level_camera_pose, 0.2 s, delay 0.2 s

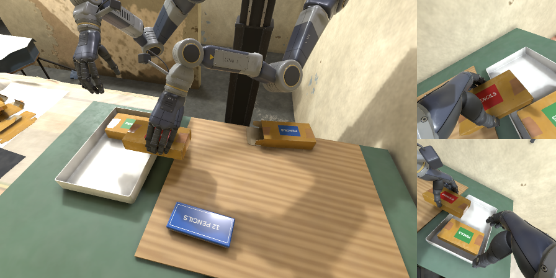R -304 356 572, 25 97 -6, -20 0 -98, 92, tips 14 -7 124, 21 100 126, 4 100 126, -13 100 122, -28 100 104. L -132 433 409, -22 97 7, 24 -1 97, 86, tips 15 3 124, 21 -97 125, 4 -98 125, -13 -97 121, -27 -99 105. Base. Camera 547, 2 74 68, 100 -3 0
R424589393525597494480500402092t500500500i500500500m500500500r500500500l500500500 L467608352478597507524499597086t500500500i500500500m500500500r500500500l500500500 B500500500

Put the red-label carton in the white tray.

Rm500499500 L467608352478597507524499597071t501482502i499511502m500503500r500502500 B522408500
